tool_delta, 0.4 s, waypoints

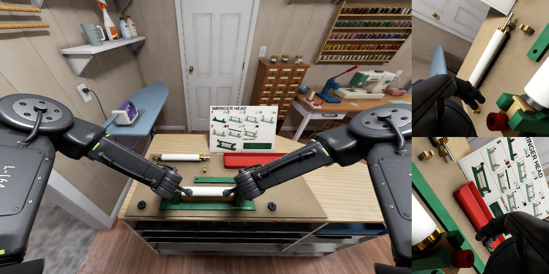R 171 522 308, 34 94 0, 1 0 100, 56, tips 13 5 105, 20 73 105, 5 74 105, -8 33 55, -18 32 50. L -158 522 311, -34 94 0, -1 -1 -100, 56, tips 12 -5 105, 20 -74 105, 5 -73 105, -8 -34 56, -18 -33 50. Base. Camera 668, 0 65 76, 100 0 0

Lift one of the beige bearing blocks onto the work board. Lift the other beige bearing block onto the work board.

R510501528500500500485t500507500i500491500m500491500r500500500l500500500 L510500529500500500485t500493500i500509500m500509500r500500499l500500499 B500500500
